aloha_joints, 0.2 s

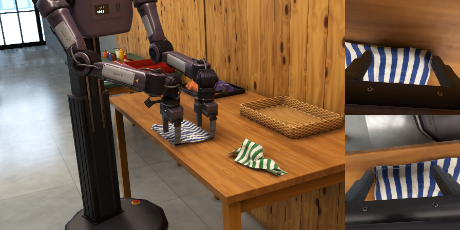R joints 28 -6 -27 53 -64 -77 19, 458 13 32, -10 3 -99, -94 32 10, 100. L joints 19 -1 -8 64 -25 -89 -76, 512 145 31, -10 3 -99, 94 -32 -10, 100. Torso joints 879. Base. Camera 1588 -969 588, -72 63 -30, 67 74 -6
[0.336, -0.020, -0.138, 1.120, -0.442, -1.553, -1.320, 0.91, 0.483, -0.101, -0.479, 0.925, -1.120, -1.343, 0.324, 0.91, 0.879, 0.000, 0.000, 0.000]

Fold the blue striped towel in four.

[0.320, -0.022, -0.131, 1.151, -0.449, -1.570, -1.318, 0.91, 0.471, -0.107, -0.468, 0.944, -1.139, -1.363, 0.338, 0.91, 0.878, 0.000, 0.000, 0.000]
